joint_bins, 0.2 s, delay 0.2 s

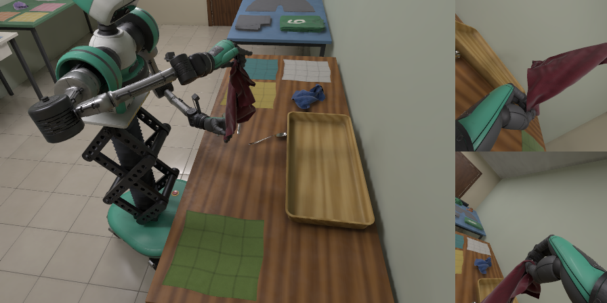R joints -47 105 65 115 150 -21 -46, 503 -135 1252, 42 58 -70, 41 57 71, 0, tips 17 46 121, 21 57 126, 4 50 124, -12 49 122, -27 87 110. L joints 9 12 -48 101 96 15 9, 455 -136 968, 31 -94 14, -95 -31 0, 0, tips 15 -50 121, 17 -61 127, 4 -53 125, -13 -49 122, -27 -51 110. Torso joints 294. Base. Camera 626 -1031 1680, -13 74 -66, 99 15 -3

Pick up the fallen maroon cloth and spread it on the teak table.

128 128 128 128 128 128 128 0 128 128 128 128 128 128 128 128 128 128 128 128 128 128 128 128 128 128 128 128 128 128 1 128 128 128 128 128 128 128 128 128 128 128 128 128 128 128 128 128 128 128
